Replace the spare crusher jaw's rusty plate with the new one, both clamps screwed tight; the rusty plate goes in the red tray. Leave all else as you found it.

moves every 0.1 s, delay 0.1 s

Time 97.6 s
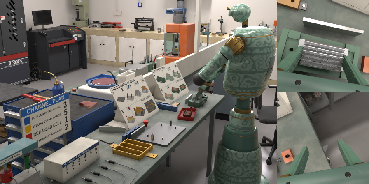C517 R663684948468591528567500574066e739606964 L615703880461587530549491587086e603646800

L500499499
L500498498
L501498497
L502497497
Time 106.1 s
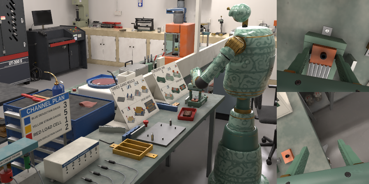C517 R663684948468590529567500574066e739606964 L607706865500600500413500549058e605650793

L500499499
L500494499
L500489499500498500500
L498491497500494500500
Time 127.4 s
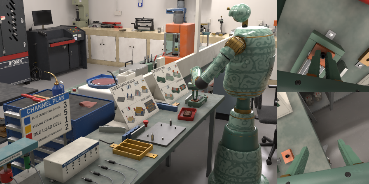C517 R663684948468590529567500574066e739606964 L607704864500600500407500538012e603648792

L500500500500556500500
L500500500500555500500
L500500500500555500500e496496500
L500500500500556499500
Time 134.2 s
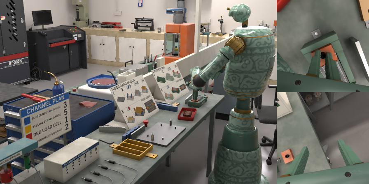C517 R663684948468590529567500574066e739606964 L607704864500600500481500598012e600645792

L499500500500552500500
L499500499500552500500
L500500499500552500500
L500500499500552500500e498497500
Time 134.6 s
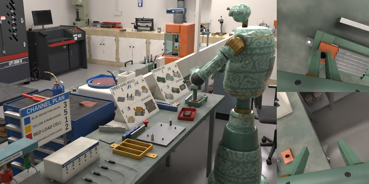C517 R663684948468590529567500574066e739606964 L607704864500600499556500583012e597643792

L500500500500553500500
L500500500500553500500
L500500499500552500500
L500500499500552499500
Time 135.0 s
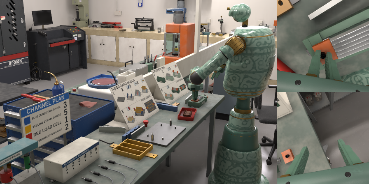C517 R663684948468590529567500574066e739606964 L607704864500600499598501518012e596641793

L500500499500552499500
L500500499500549500500e498498500
L500500500500531500500
hold
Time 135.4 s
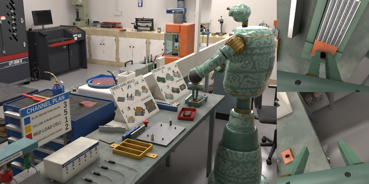C517 R663684948468590528567500574066e739606964 L607704863499600500586500449013e595639793

hold
hold
L500500500500500500510
L500500500500500500509
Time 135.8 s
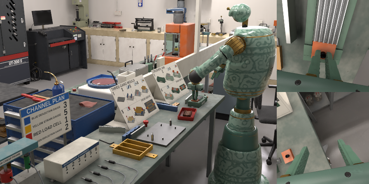C517 R663684948468590529567500574066e739606964 L607704864500600499584500445019e595639793

hold
hold
L500491498501499500500
L499475495501496501500
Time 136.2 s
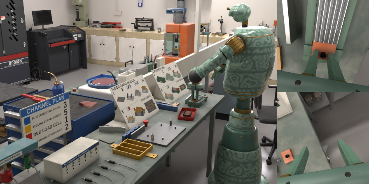C517 R663684948468590528567500574066e739606964 L607703863500600500584500446021e594639793

L493470485501487503500
L486479470503473505500
L482488459505464507500
L480491454506461508500
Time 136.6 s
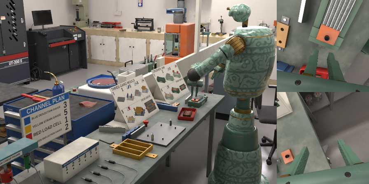C517 R663684948468590528567500574066e739606964 L600693850490599504598510486021e590634780

R495502492495508500500 L480491454507460507500
R484508479487523500500 L480491455508461506500
R475512469483534500500 L480492455509461506500
R473512465482537499500 L480492454511461506500
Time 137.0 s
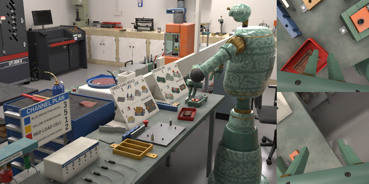C517 R657687940476594522586510550066e730615964 L592689832479597507591517538021e593628757

R474511464483538498500 L480491455512462506500
R475512464485539496500 L481491455513463505500
R475512465486539495500 L481492455515463505500
R474512465487539494500 L480492455516463505500
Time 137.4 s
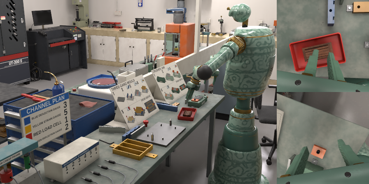C517 R645693925490599509599511492066e711629959 L584685813466593512554509584021e601616736

R477518469490535494500 L485493465513472503500
R483528477493527495500 L493496484506487501500
R491528486496517497500
R496515495498507499500 L500499501
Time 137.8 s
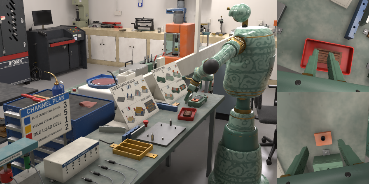C517 R637703914500600500588500452066e699637951 L579684804460591513531500595021e604608729

hold
R501499500
hold
R501508500
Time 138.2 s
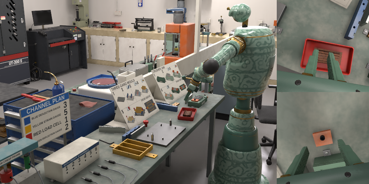C517 R637703914500600500587500451066e699638950 L579683804460591513531500595021e604608729

R501523500
R502530500
R502525500
R500515500
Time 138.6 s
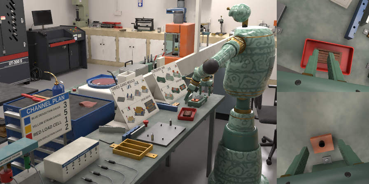C517 R638714914500600500587500451066e700642947 L579683804460591513531500595021e604608729

R500506500
hold
hold
R501500500501500500460
R500500500501500500460
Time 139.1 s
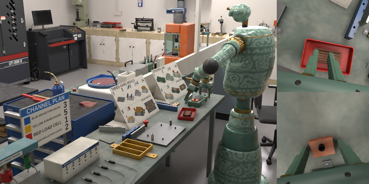C517 R638716914500600500587500451066e700642946 L579683804460591513531500595021e604608729

R500500500500500500460
R500500500500500500490
R500498500500500500490
R500488500500500500490
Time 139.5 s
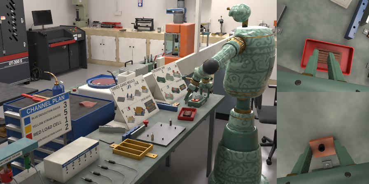C517 R638716914500600500587500451050e700642946 L579684804460591513531500595021e604608729

R500475500
R499464498
R496459493
R489469480
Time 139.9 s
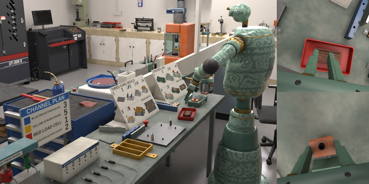C517 R637702913499600501587501451050e698638950 L579683804460591513531500595021e604608729

R482484467
R478494459499501500500
R478499460
R484506470
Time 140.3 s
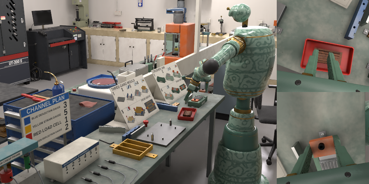C517 R628698897500600500587500450050e685640943 L579684804460591513531500595021e604608729

R490510482500499500500
R496507492 L501500500
R499502498
hold
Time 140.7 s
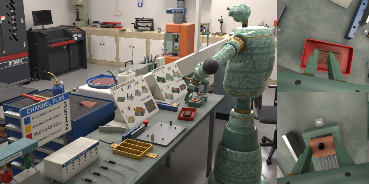C517 R625701893500600500587500451050e681642938 L579684804460591513531500595021e604608729

hold
R501501500
R500504499
R500506499
R501505499
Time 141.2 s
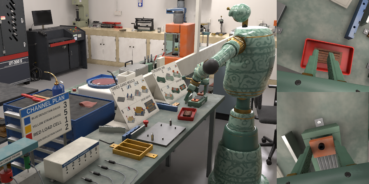C517 R625703892500600500587500451050e682643938 L579684804460591513531500595021e604608729

R501504500
R500504501
R500503500
R500502500
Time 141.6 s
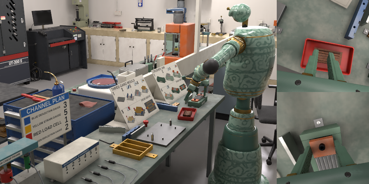C517 R625705893500600500587500451050e682643937 L579684804460591513531500595021e604608729

R500502500
R500502500
hold
hold
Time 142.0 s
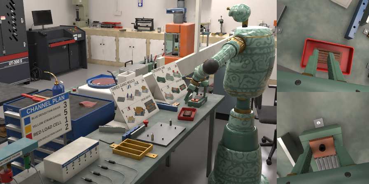C517 R625706892500600500587500451050e682644937 L580684804460591513531500595021e604608729

R501501500500500500510
R501501500500500500508
hold
hold
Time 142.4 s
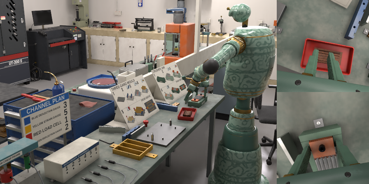C517 R625707892500600500587500451058e682644937 L579684804460591513531500595021e604608729

R500496500500499500500
R501490501500496500500
R501489501500492500500
R501494502500487500500
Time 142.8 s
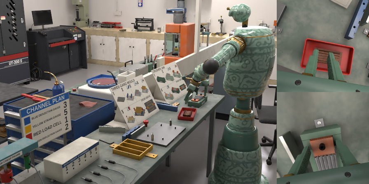C517 R626704893500600500590500457058e682642938 L579684804460591513531500595021e604608729

R501498502500484500500
R502499502500483500500
R502500501500487500500
R501500501
